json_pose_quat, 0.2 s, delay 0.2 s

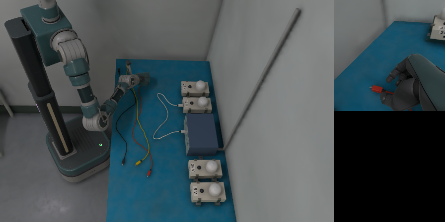R 467 -97 793, 27 62 -74, 92 -39 1, 12, tips 14 28 124, 15 66 125, 6 44 74, -10 40 66, -22 39 60. Base. Camera -192 -1138 2224, 37 43 -82, 83 -55 9
{"arm": {"position": [0.467, -0.097, 0.793], "rotation": [0.195, -0.776, -0.517, -0.305], "gripper": 0.012, "thumb": [0.014, 0.028, 0.124], "index": [0.015, 0.066, 0.125], "middle": [0.006, 0.044, 0.074], "ring": [-0.010, 0.040, 0.066], "little": [-0.022, 0.039, 0.060]}, "base": [0.000, 0.000, 0.000]}

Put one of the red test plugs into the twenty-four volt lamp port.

{"arm": {"position": [0.480, -0.077, 0.765], "gripper": 0.011, "thumb": [0.014, 0.029, 0.124], "middle": [0.006, 0.044, 0.075], "ring": [-0.010, 0.041, 0.066], "little": [-0.021, 0.039, 0.059]}}
